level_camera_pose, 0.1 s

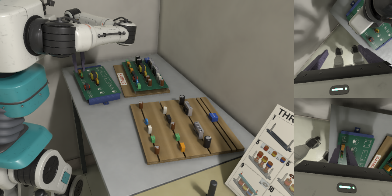R -316 587 1167, 0 100 0, 91 0 41, 25. L -433 466 1078, 0 100 0, 97 0 -23, 128. Base. Camera 643, 2 54 84, 100 -3 0
R421647542500600500591500541025 L392617519500600500597500477128 B500500500

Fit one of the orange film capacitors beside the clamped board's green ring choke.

R421643542
